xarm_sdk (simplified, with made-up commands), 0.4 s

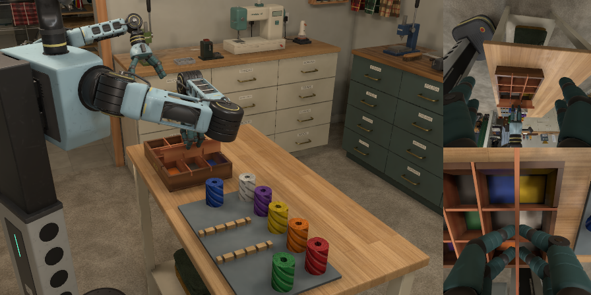R 406 -149 121, 0 0 -100, -39 -92 0, 0, tips 19 -7 130, 19 8 130, -19 7 131, -19 -8 131. L 533 235 250, -14 -46 -88, 95 -30 0, 112, tips 19 66 131, 19 -66 131, -19 -66 131, -19 66 131. Base. Camera -504 -1116 748, 66 61 -44, 67 -74 0
right.set_servo_cartesian([406.4, -148.6, 120.7, -179.8, 0.1, -22.8])
right.set_gripper_position(0)
right.move_thumb(18.5, -7.3, 129.9)
right.move_index(18.6, 7.6, 130.3)
right.move_middle(-18.6, 7.4, 130.8)
right.move_ring(-18.6, -7.5, 130.7)
left.set_servo_cartesian([532.9, 235.4, 250.0, 179.9, 28.8, 72.4])
left.set_gripper_position(850)
left.move_thumb(18.6, 66.1, 131.0)
left.move_index(18.6, -66.1, 131.0)
left.move_middle(-18.6, -66.1, 131.0)
left.move_ring(-18.6, 66.1, 131.0)
base.move(0.0, 0.0, 0.0)

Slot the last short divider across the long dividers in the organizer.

right.set_servo_cartesian([406.5, -147.5, 86.0, -180.1, 0.6, -22.4])
right.move_thumb(18.5, 8.7, 121.8)
right.move_index(18.6, -18.1, 114.0)
right.move_middle(-18.6, -19.5, 113.5)
right.move_ring(-18.6, 19.2, 114.2)
left.set_servo_cartesian([532.8, 235.3, 250.1, 179.9, 28.8, 72.4])
base.move(-0.1, 0.0, 0.0)
